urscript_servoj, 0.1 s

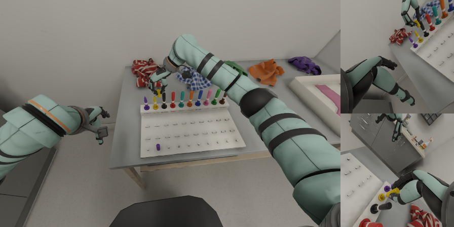R joints 77 30 -43 69 118 -94 -14, 571 -20 157, -2 -1 -100, 4 100 -1, 9, tips 13 29 104, 20 49 105, 6 51 105. L joints 49 49 -27 144 108 -153 133, 400 171 177, 0 0 -100, -100 0 0, 81, tips 13 10 103, 18 -89 104, 3 -90 105. Torso joints 223. Base. Camera 153 -9 540, 61 -9 -79, -13 -99 2
servoj([1.3400, 0.5249, -0.7559, 1.2019, 2.0581, -1.6343, -0.2414]) # right
rq_move(228) # right
set_thumb([0.013, 0.029, 0.104]) # right
set_index([0.020, 0.049, 0.105]) # right
set_middle([0.006, 0.051, 0.105]) # right
servoj([0.8479, 0.8549, -0.4726, 2.5141, 1.8863, -2.6704, 2.3233]) # left
rq_move(0) # left
set_thumb([0.013, 0.010, 0.103]) # left
set_index([0.018, -0.089, 0.104]) # left
set_middle([0.003, -0.090, 0.105]) # left
set_torso([0.223])
set_base([0.000, 0.000, 0.0000])

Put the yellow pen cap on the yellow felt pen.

servoj([1.3771, 0.4582, -0.7576, 1.1029, 2.0250, -1.6116, -0.2806]) # right
rq_move(255) # right
set_thumb([0.013, 0.038, 0.101]) # right
set_index([0.019, 0.046, 0.104]) # right
set_middle([0.005, 0.046, 0.103]) # right
set_base([0.000, 0.000, 0.0001])
